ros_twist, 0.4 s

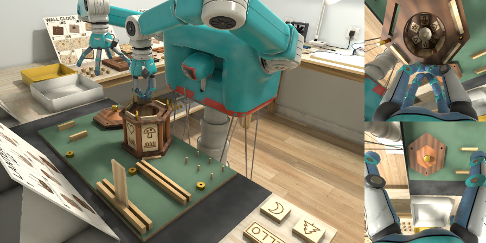R 364 -241 207, -1 0 -100, 72 -69 -1, 126, tips 0 -94 108, 94 0 109, 0 92 111, -94 0 109. L 351 -21 166, -1 -2 -100, 97 24 -2, 6, tips 0 9 122, 9 0 122, 0 -10 122, -9 0 122. Base. Camera 836 662 524, -61 -63 -48, -73 68 2

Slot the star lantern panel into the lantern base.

right_twist: {linear: {x: 0.000, y: 0.000, z: 0.000}, angular: {x: 0.00, y: 0.00, z: 0.00}}
right_gripper: {position: 0.126}
right_thumb: {thumb_x: 0.000, thumb_y: 0.000, thumb_z: 0.000}
right_index: {index_x: 0.000, index_y: 0.000, index_z: 0.000}
right_middle: {middle_x: 0.000, middle_y: 0.000, middle_z: 0.000}
right_ring: {ring_x: 0.000, ring_y: 0.000, ring_z: 0.000}
left_twist: {linear: {x: 0.002, y: 0.002, z: -0.006}, angular: {x: -0.04, y: -0.01, z: 0.00}}
left_gripper: {position: 0.000}
left_thumb: {thumb_x: 0.000, thumb_y: 0.000, thumb_z: 0.000}
left_index: {index_x: 0.000, index_y: 0.000, index_z: 0.000}
left_middle: {middle_x: 0.000, middle_y: 0.000, middle_z: 0.000}
left_ring: {ring_x: 0.000, ring_y: 0.000, ring_z: 0.000}
cmd_vel: {linear: {x: 0.000, y: 0.000}, angular: {z: 0.000}}
